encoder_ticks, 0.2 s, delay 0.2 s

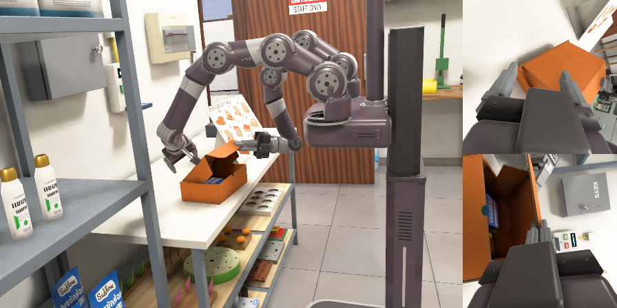R joints 0 53 66 81 -40 -112 -108, 431 -56 948, 80 59 12, -15 0 99, 6. L joints 10 54 25 68 -109 -53 78, 575 108 936, 24 -73 -65, -65 -61 45, 83. Torso joints 778. Base. Camera -107 1370 1339, 35 -90 -27, -93 -34 -9
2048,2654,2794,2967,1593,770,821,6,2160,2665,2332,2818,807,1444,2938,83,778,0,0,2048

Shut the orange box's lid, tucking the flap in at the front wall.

2052,2658,2796,2964,1588,766,823,39,2101,2933,2178,2576,703,1255,3118,92,777,0,0,2048
